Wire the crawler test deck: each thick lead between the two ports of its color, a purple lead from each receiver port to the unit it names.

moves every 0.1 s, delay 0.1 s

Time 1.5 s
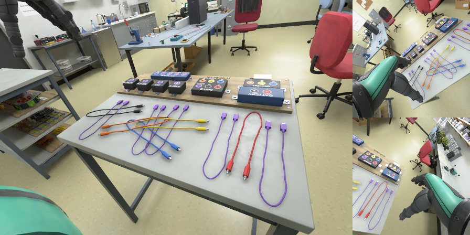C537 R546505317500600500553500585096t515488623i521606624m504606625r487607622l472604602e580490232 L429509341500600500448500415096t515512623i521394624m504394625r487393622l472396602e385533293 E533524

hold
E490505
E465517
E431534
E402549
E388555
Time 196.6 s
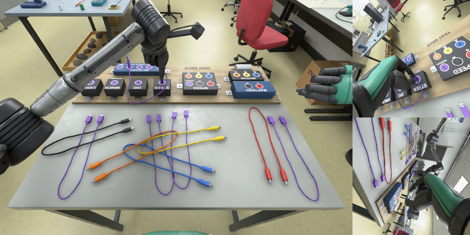C551 R579569332478557579404500473012t515527624i515566625m507543574r490540566l479539560e624541220 L483582366500600500512500401000t514462623i516446624m507456566r490458558l478459552e421561292 E500540

R474501508499501497500 L499495500t501512501i498486501
R468501510499502496500 L499487500t501507501m500500502r500501505
R462502511498503494500 L497483493501501500500i500497500m500500502l500500502
R457502513496503491500 L491485481502504502500i500501500
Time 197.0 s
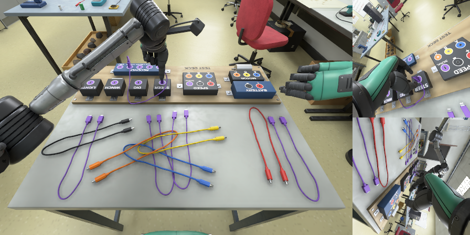C551 R568570336482559579403503475012t515527624i515566625m507543574r490540566l479539560e625539225 L483580366500600499512499401014t515473624i515432625m507456571r490460565l479460557e422560293 E500540

R453502514495504489500 L488493475505511506500m499500502l500500502e473501490
R451501514495506488500 L488501476509519510500t500499500m499500502e467502486
R450501511495507489500 L491506480513525513500
R449501507496509490500e486475551 L494508483514528515500m500500502l500501501
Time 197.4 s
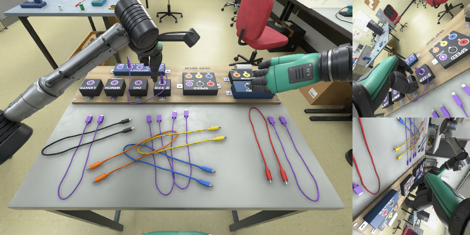C551 R550571341496566575403517481012t515527624i515566625m507543574r490540566l479539560e624532241 L479577357491599510493509401013t515473625i515433625m506456573r490460566l478460559e413560289 E500540

R450501502498510495500e485477542 L495507485514529515500
R451500497502509504500e487484531 L495507486514529515500
R453502491505506510500 L494509485514528515500
R454501487507504513500 L494508485514528515500
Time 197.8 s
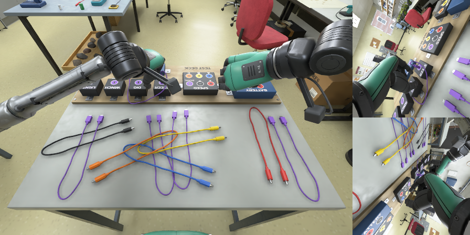C551 R531572341507567574402519492012t515527624i515566625m507543574r490540566l479539560e618524258 L476580352480591535452522415012t516472625i515433625m506457574r490460566l478461560e400561281 E500540

R455501485507502514500 L494508485513528514500
R455502484507502514500 L493508486513528514500
R456506485506501511500 L493509486514528515500
R460512487505501509500 L492510487514529515500
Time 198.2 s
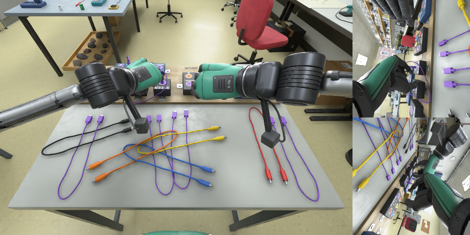C551 R512573335498560580400502496012t515527624i515566625m507543574r490540566l479539560e614526265 L474583347481578559420522445012t516472625i515433625m506457574r490460566l478461560e388558271 E500540

R467517490504501506500 L492510486514529515500
R476522493 L491511485513528514500
R484523496501500502500 L490513482512524512500
R491523498 L488517480508517509500
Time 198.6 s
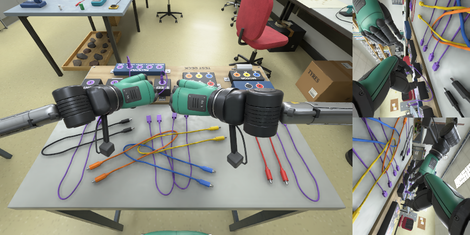C551 R499580331495557582400495497012t515527624i515566625m507543574r490540566l479539560e608535274 L471586341494562578402511484012t516472625i515433625m506457574r490460566l478461560e379553260 E500540

R496519500 L489519481504510505500
R498513500 L492517486
R499507500 L496511492
L499506497500500500500
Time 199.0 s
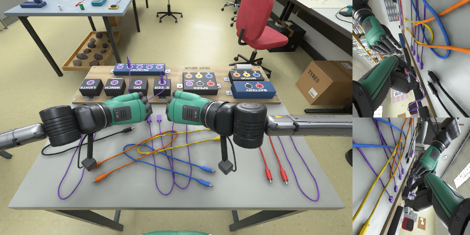C551 R497587331494557582400494497012t515527624i515566625m507543574r490540566l479539560e606541277 L467593335500557582400505496012t516472625i515433625m506457574r490460566l478461560e374550251 E500540

hold
L500500500
R500500500
hold
B499506500
B498517500
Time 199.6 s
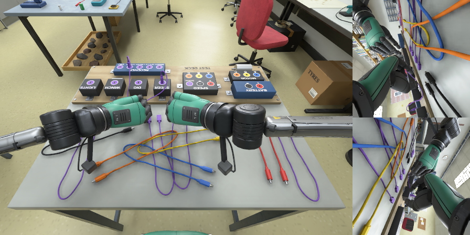C551 R497587331494557582400494497012t515527624i515566625m507543574r490540566l479539560e606542277 L467594334500557582400505496012t516472625i515433625m506457574r490460566l478461560e373550251 E500540

B496530500
B494541500
B493549501
B493553500
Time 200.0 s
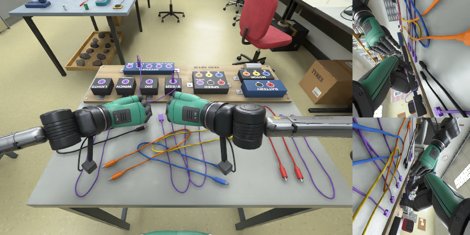C551 R497587331494557582400494497012t515527624i515566625m507543574r490540566l479539560e608542277 L467594334500557582400505496012t516472625i515433625m506457574r490460566l478461560e376550251 E500540

B493552500
B493549500
B494542501
B495533500
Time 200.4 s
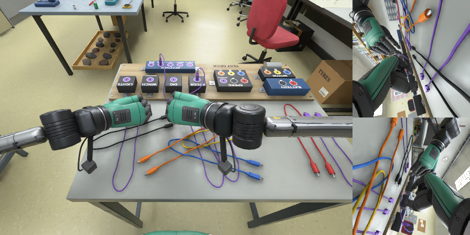C551 R497587331494557582400494497012t515527624i515566625m507543574r490540566l479539560e609542277 L467594334500557582400505496012t516472625i515433625m506457574r490460566l478461560e376550251 E500540

B497521500
R503500500500500500500
Re500496501
hold
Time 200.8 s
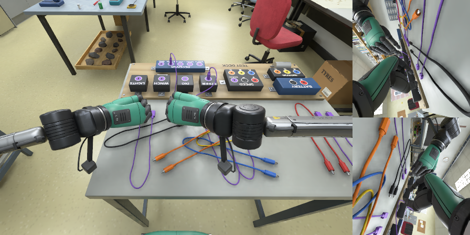C551 R497587331495557582400495497012t515527624i515566625m507543574r490540566l479539560e607542277 L467594334500557582400506496012t516472625i515433625m506457574r490460566l478461560e374550251 E500540

hold
hold
Lt499499500
L500504500t500497499i501502499l501500500
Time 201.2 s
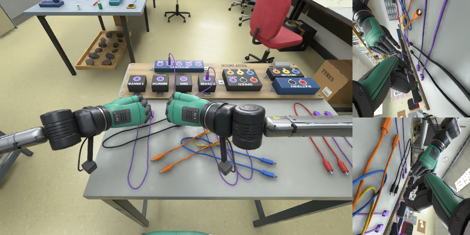C551 R497587331494557582400495497012t515527624i515566625m507543574r490540566l479539560e606541277 L467594334500557582400505496012t515472625i515433625m506457574r490460566l478461560e374550251 E500540

L501510500500501500500t500491498i501508498m500500498r500500498l501500499
L501514501t500497499i500501500m500500499r500499500l501500500
L500515501t500493498i500506499m500500498r500500498l500500499
L500513500501500500500t501488496i501511496m500500497r500500497l500500497
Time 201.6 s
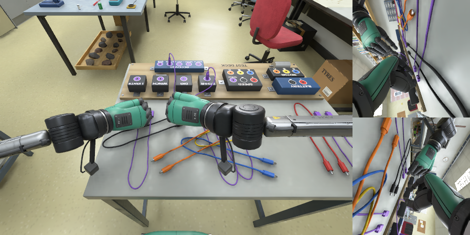C551 R497587331494557582400495497012t515527624i515566625m507543574r490540566l479539560e606541277 L467598334501557582400505497005t515467623i516437624m506457573r490460565l479461559e374552251 E500540

L500510499t500505502i499498501m500500501r500500501l500500501
L500507500t503509502
Lt506511503i499491503r500500502l500500502
Lt509509503i500497501
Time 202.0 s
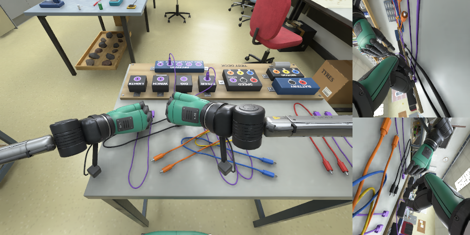C551 R497587331494556582400495497012t515527624i515566625m507543574r490540566l479539560e606541278 L467600334501556583400505498007t509469623i515437625m506457573r490460566l479461560e374554251 E500540

Lt510504502i500499500m500500501
L500503501t505500500
Lt503493500i500504500
hold
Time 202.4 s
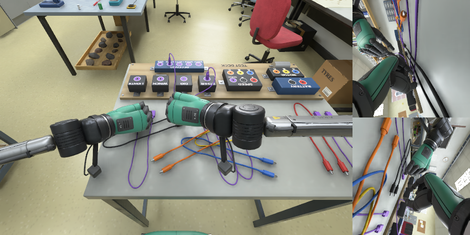C551 R497587331494557582400495497012t515527624i515566625m507543574r490540566l479539560e606541277 L467601334501556583400505498013t513474625i515436625m506457574r490460566l479461560e374554251 E500540

Lt503492499i501505500
Lt502492499i501507499
Lt502493499
Li501507500
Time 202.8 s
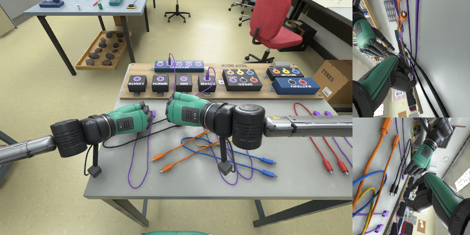C551 R497587331494557582400495497012t515527624i515566625m507543574r490540566l479539560e606541277 L468601334501556583400506498004t513466624i515438626m506457574r490460566l479461560e374554251 E500540

Lt502499500i501504499
Lt502492497i502510496m500500498r500500499l500500499
Lt503486495i503516493m500500497r500500497l501500497
Lt503483494i503519493
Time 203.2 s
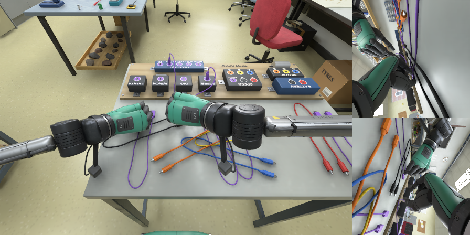C551 R497587331494557582400495497012t515527624i515566625m507543574r490540566l479539560e606541277 L468600334501556583400506498001t514464624i515439626m506456574r490460565l479461559e374554251 E500540

Lt502485495m500500497r500500497l501499497
Lm500500497r500500497l501500497
L498503501m500500497l500500498
Lm500500497r500500497l500500498
